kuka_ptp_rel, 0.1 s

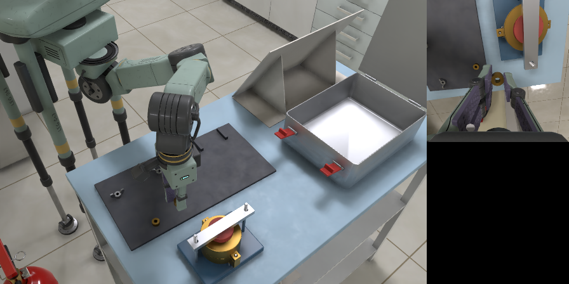R joints -10 116 77 69 68 111 55, 711 -269 185, -1 0 -100, 86 -51 -1, 18. Torso joints 573. Base. Camera 1025 -643 862, -36 59 -72, 85 53 1

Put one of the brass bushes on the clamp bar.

PTP_REL {A1 3.11, A2 -0.35, A3 1.63, A4 -5.35, A5 1.56, A6 0.16, A7 2.91}
GRIP(12.5)
